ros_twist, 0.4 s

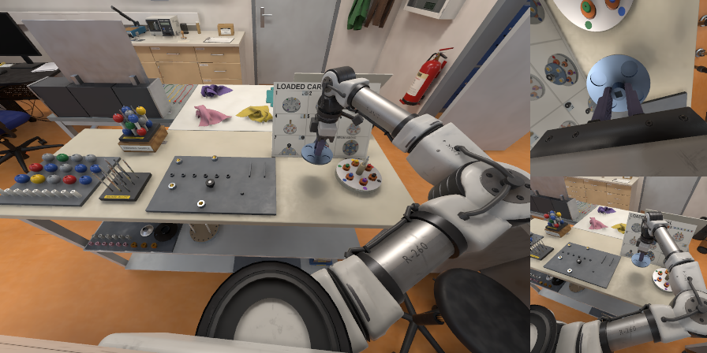R 746 -141 138, 0 0 -100, -100 3 0, 23. Base. Camera 248 6 544, 66 5 -75, 8 -100 0

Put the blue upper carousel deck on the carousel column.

twist: {linear: {x: 0.001, y: -0.225, z: 0.040}, angular: {x: 0.00, y: 0.00, z: -0.02}}
gripper: {position: 0.000}
cmd_vel: {linear: {x: 0.000, y: 0.000}, angular: {z: 0.000}}
